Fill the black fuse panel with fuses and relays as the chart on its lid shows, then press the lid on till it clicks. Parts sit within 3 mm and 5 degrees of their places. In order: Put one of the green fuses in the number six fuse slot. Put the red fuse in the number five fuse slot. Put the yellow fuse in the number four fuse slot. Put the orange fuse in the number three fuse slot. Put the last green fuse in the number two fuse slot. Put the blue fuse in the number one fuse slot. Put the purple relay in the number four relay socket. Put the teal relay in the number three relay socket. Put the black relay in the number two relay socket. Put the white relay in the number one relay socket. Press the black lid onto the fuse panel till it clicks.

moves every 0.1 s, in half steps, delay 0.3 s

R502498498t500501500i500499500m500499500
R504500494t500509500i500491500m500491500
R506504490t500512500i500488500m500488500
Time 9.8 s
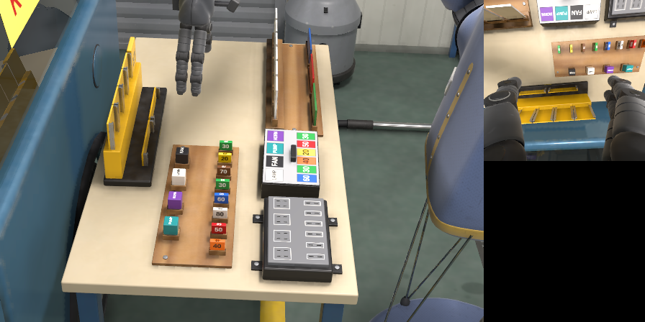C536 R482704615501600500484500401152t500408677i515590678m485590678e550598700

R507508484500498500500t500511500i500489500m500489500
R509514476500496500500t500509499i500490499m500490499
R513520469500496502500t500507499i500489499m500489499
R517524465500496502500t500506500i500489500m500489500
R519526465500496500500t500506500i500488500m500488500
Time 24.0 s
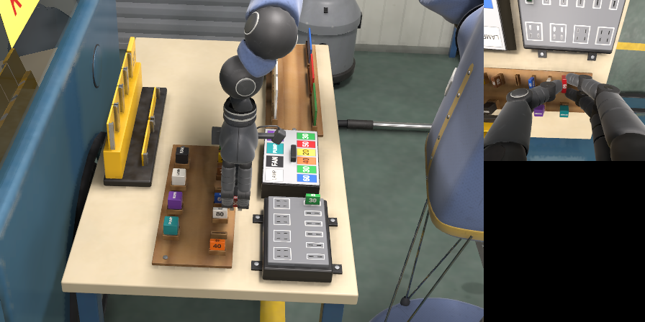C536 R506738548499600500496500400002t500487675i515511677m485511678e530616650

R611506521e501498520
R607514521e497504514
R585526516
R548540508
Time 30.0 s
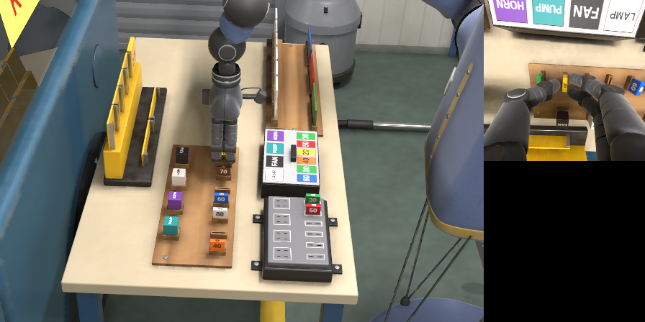C536 R498754607500600500496500400014t500481677i515518678m485518678e531623701

Rt500505500i500496500m500495500
hold
Rt500505500i500496500m500495500
Rt500505500i500496500m500495500
Rt500506498i500496499m500496499
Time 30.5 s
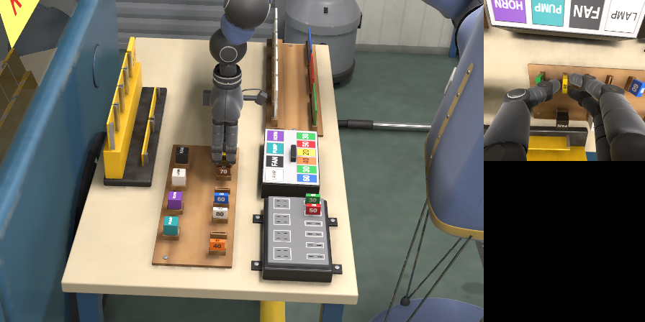C536 R498755607500600500496500400013t500482677i515517678m485517678e531623701

Rt500518491i500486494m500486493
Rt500529483i500477489m500476488
Rt500532480i500474487m500474486
R502490498i500474487m500473486
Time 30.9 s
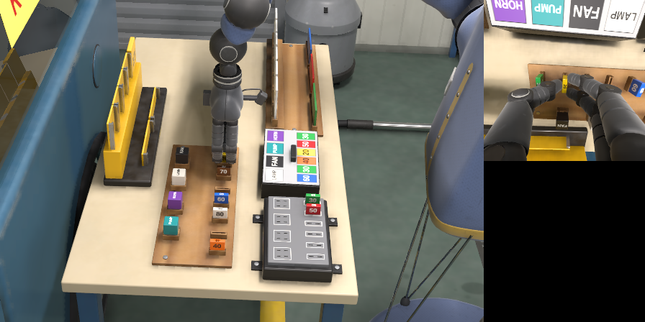C536 R498754606500600500497500400006t500486677i515514678m485513679e531623701

R502476498
R504456496t500531482
R506434492e522464501
R519428477e524460489
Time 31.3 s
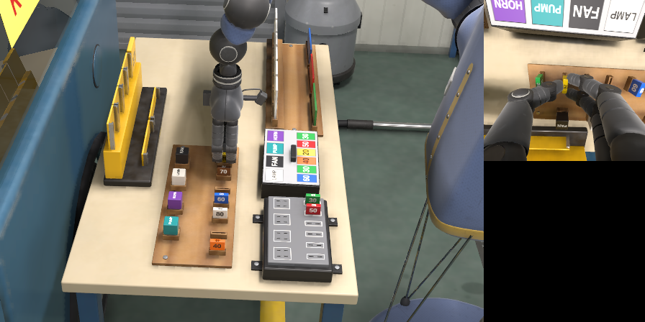C536 R498754606500600500497500400002t500488675i515513677m485512678e531623701

R536436454e517464473
R551458434e502478458
R559480421e492488446
R563496417e485496441
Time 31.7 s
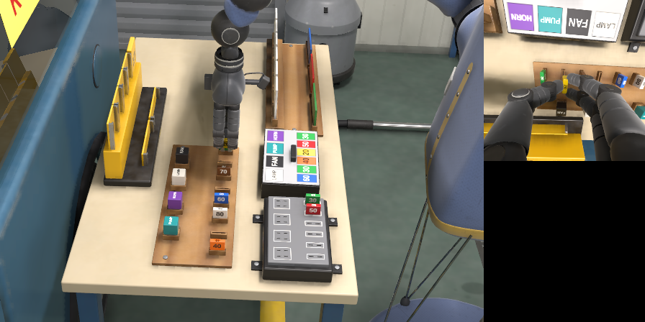C536 R499742605500600500496500400002t500488675i515513677m485512678e536616700

R565500417e485500439
R565498419e487500438
R565498419e487502436
R565498417e489502432
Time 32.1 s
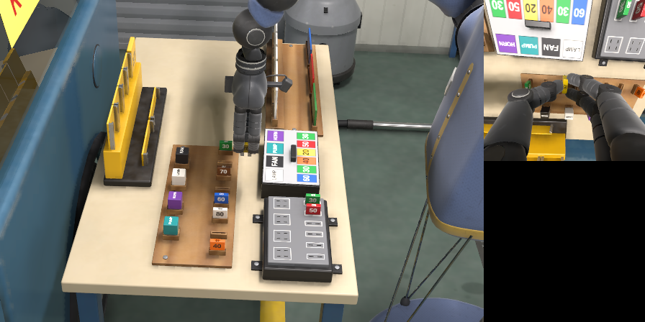C536 R510737590500600500497500400002t500488675i515513677m485512678e535612689

R565500417e489504430
R565500417e493502428
R563500419e495504428
R561506421e495508426
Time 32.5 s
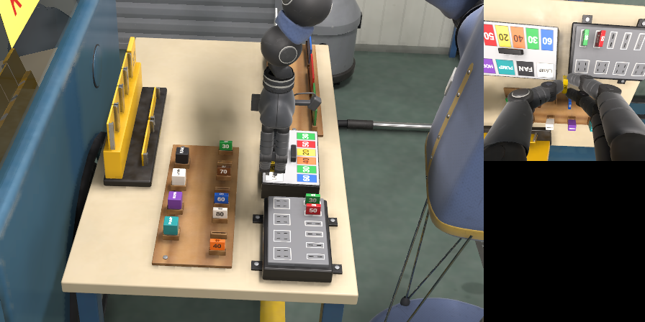C536 R524737573499600501496501400002t500488675i515513677m485512678e533611675

R559516423e491516426
R545528440e487522438
R525536469e485526467
R510530492e486522491
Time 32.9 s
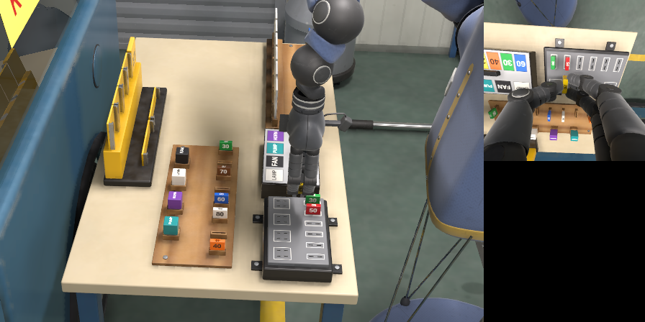C536 R537738556500600501497501400002t500488675i515513677m485512678e533611658

R504514500e490512502
Re496504506
hold
hold
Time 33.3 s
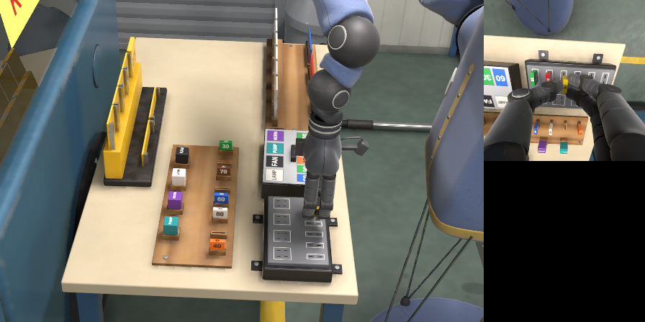C536 R543744548500600501496501400002t500488675i515513677m485512678e531616648

R500502500500496500500
R500506502500494500500
R502508502
R502510500
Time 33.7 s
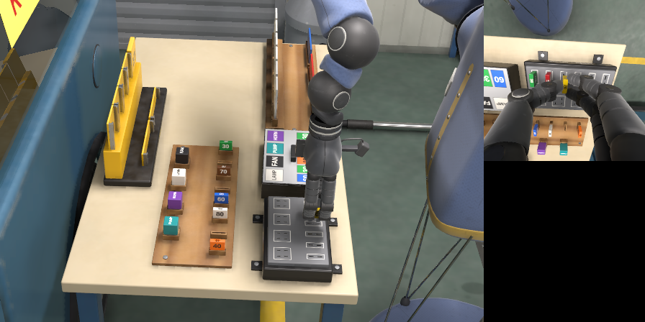C536 R543745548500600500496500400002t500488675i515513677m485512678e530616648

R502512500t500530483i500473487
R500514500
R502518500
R502526500
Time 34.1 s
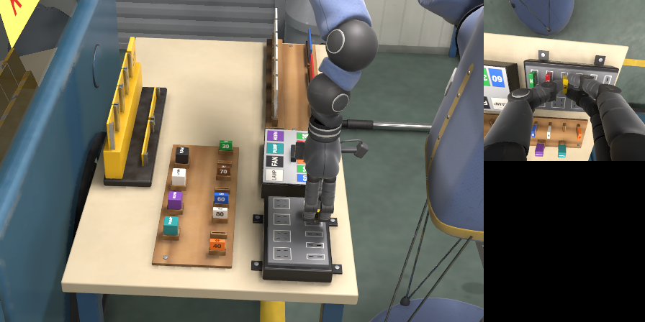C536 R543746549500600500499500400002t500488675i515513677m485512678e530617648

R502528500
R502532500t500531481i500475487m500474487
hold
hold
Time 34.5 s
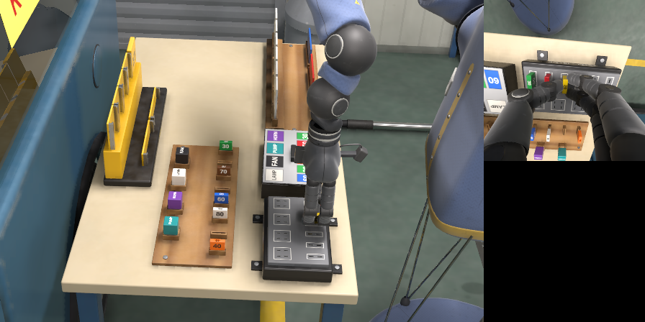C536 R543749549500600500499500400002t500488675i515513677m485512677e529619648

R502510498e498502498
R502498498e502494502
R502496500
R502496500
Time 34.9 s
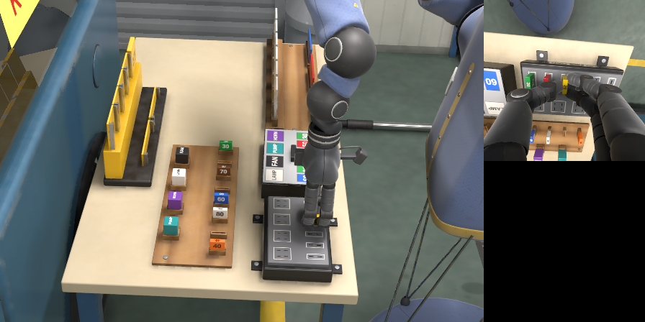C536 R543750549500600500499500400002t500488675i515513676m485512677e528620648

hold
hold
Rt500517492i500487495m500486494
Rt500500499i500499500m500499500
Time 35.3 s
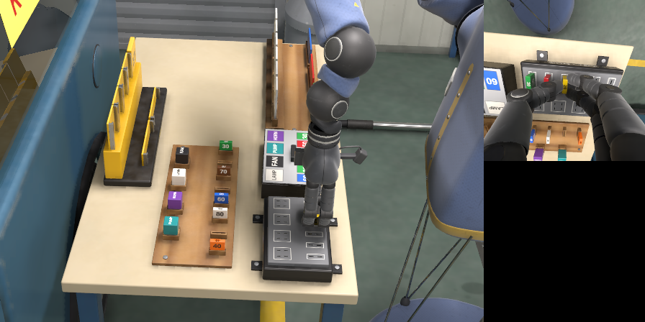C536 R543750549500600500499500400002t500488675i515513677m485512677e529619648

Rt500499500i500501500m500501500
Rt500498500i500502500m500502500
Rt500498500
hold
Rm500501500
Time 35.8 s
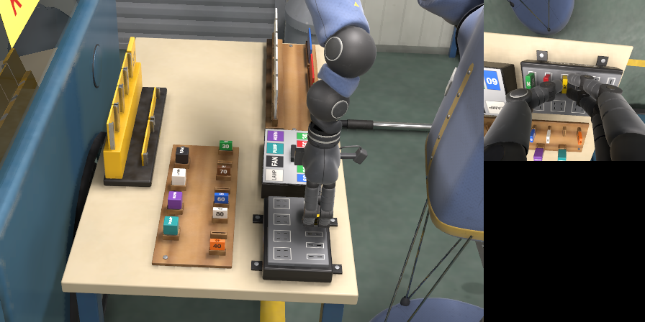C536 R543750549500600500499500400006t500486675i515515677m485514678e529618648

Rt500498500
R502492500
R502484498
R496474496t500498500
R488464495
R466464489t500499500m500501500
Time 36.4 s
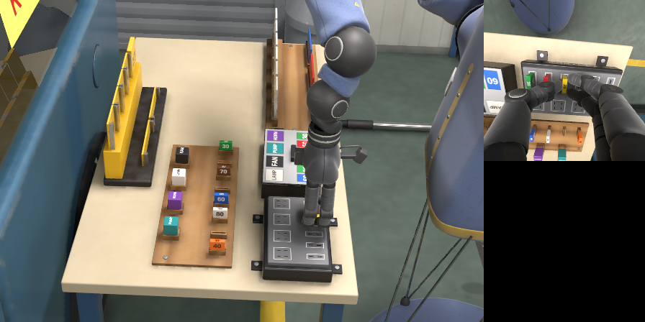C536 R543749549500600500499500400008t500485675i515515677m485515678e529618647

R435474479t500498501i500501500m500502500e506492496
R411488470i500502500e501500484
R400496466t500498501e499508476
R401498468i500502501e495514472
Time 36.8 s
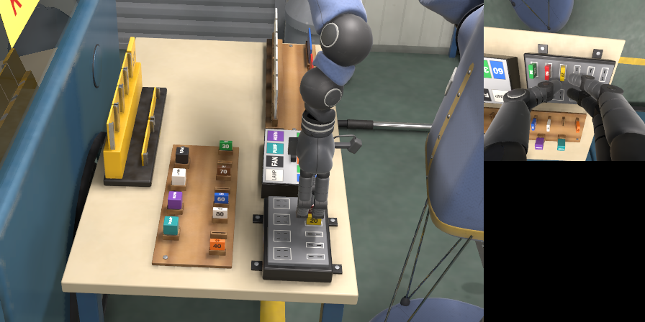C536 R538742547500600500499500400010t500483675i515515677m485516678e531615649

R403496468500502502500e495514468
R403500468e494516464
R403508468498504502500m500501500e494522460
R419526473
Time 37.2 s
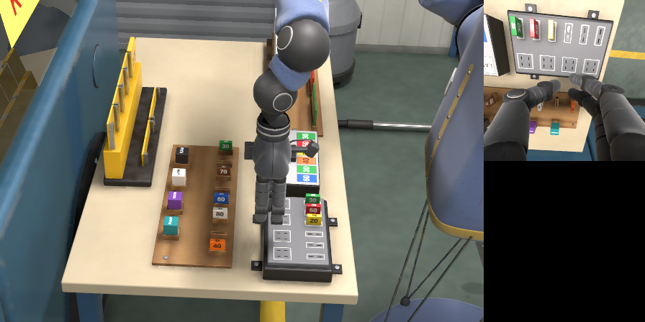C536 R517742541501600500499500400014t500481676i515518678m485517678e531616644

R443550482
R470560491
R490550496
R500530500
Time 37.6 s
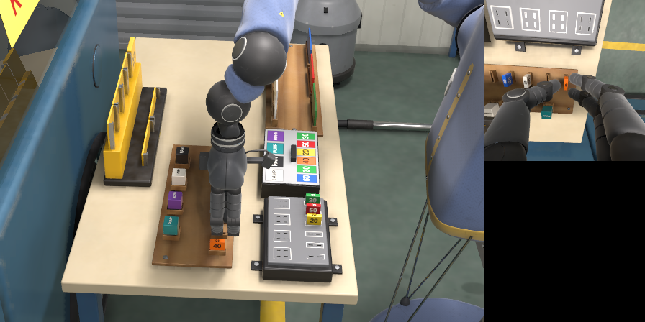C536 R498745535501600500497500400014t500481676i515518678m485518678e529621636

hold
hold
hold
hold
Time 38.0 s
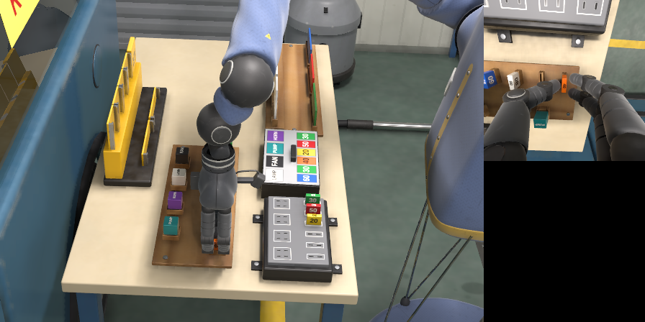C536 R495755534500600500497500400014t500481676i515518678m485518678e526628633

hold
hold
hold
R502498502
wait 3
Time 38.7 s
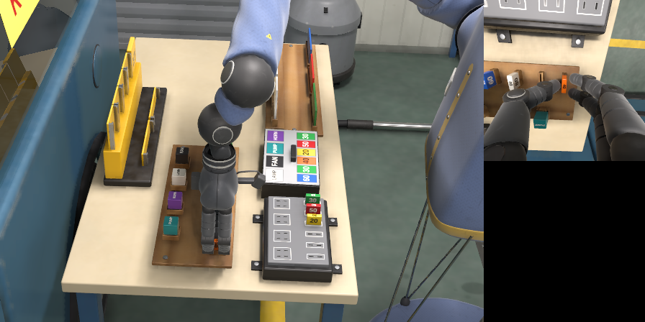C536 R495755534500600500497500400014t500481676i515518678m485518678e526628633

Rt500504501i500495500m500496501
hold
Rt500504500i500494500m500495500
Rt500506500i500494500m500494500
Rt500501500i500499500m500493500
Rt500513495i500491496m500490496
